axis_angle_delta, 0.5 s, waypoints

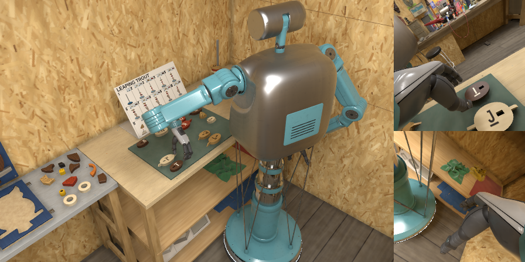R 100 -281 638, -28 3 -96, 91 34 -25, 96, tips 15 -12 123, 21 106 124, 4 106 125. L 172 412 918, -10 21 -97, 92 40 -1, 54, tips 15 -12 125, 21 -81 126, 4 -81 125. Base. Camera -940 791 1950, 73 -31 -61, -43 -90 -5

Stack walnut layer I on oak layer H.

right thumb: 0.0 0.0 0.0
left position: -1.2 2.9 -4.0; rotation: 0.34 -0.26 -0.91 1.1; gripper: 5.4; thumb: 0.0 0.0 0.0; index: 0.0 0.0 0.0; middle: 0.0 0.0 0.0
